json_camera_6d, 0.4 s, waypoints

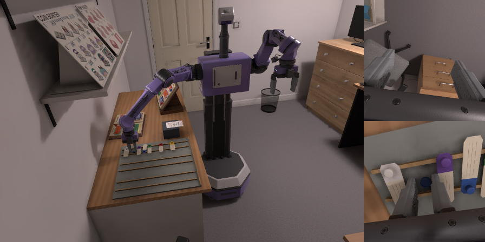R -306 182 1432, 8 86 51, 99 -13 6, 25. L 496 -153 1120, 8 86 51, 99 -13 7, 94. Base. Camera 884, -8 -86 -51
{"right": {"position": [-0.306, 0.182, 1.432], "rotation": [-0.115, -0.498, 0.860, 0.990, -0.128, 0.059], "gripper": 0.025}, "left": {"position": [0.496, -0.153, 1.120], "rotation": [-0.129, -0.495, 0.860, 0.989, -0.132, 0.072], "gripper": 0.094}, "base": [0.000, 0.000, 0.000]}

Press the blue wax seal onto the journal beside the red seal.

{"right": {"position": [-0.303, 0.186, 1.433], "rotation": [-0.115, -0.496, 0.861, 0.990, -0.127, 0.059], "gripper": 0.025}, "left": {"position": [0.496, -0.153, 1.120], "rotation": [-0.129, -0.494, 0.860, 0.989, -0.131, 0.073], "gripper": 0.094}, "base": [0.000, 0.000, 0.000]}
